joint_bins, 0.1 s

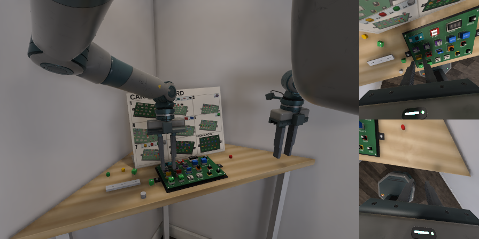R joints 35 53 -61 120 55 -90 59, 444 -287 97, 0 0 -100, 1 -100 0, 40. L joints 72 21 -105 79 -92 74 -129, 561 110 65, -24 4 -97, -16 -99 0, 27. Torso joints 865. Base. Camera -30 287 449, 89 -33 -32, -35 -94 0

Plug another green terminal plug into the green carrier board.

128 128 128 128 128 128 128 79 130 134 127 126 123 123 107 54 128 128 128 128
